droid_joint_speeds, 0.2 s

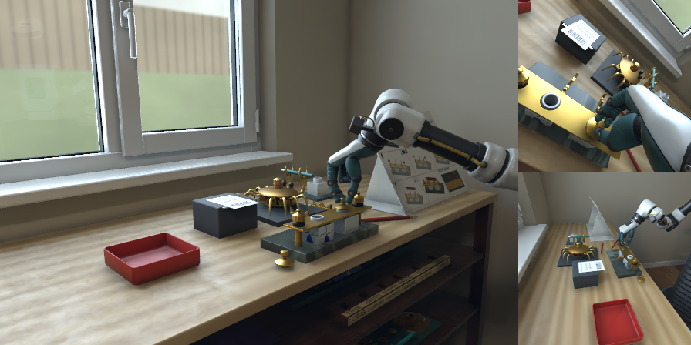R joints 14 30 106 11 -83 33, 493 -418 96, 0 0 -100, 88 -48 0, 7, tips 15 34 124, 24 56 126, 6 55 125, -10 40 65, -21 39 58. Torso joints 318. Base. Camera 384 495 317, 32 -93 -18, -95 -32 -2

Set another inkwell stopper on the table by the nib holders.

[0.10, 0.11, 0.15, 0.10, -0.26, 0.07, 1.00, 0.000, 0.000, 0.000, 0.000, 0.000, 0.000, 0.000, 0.000, 0.000, 0.000, 0.000, -0.006, 0.003, 0.000, -0.006, 0.000, 0.000, 0.000, 0.00]
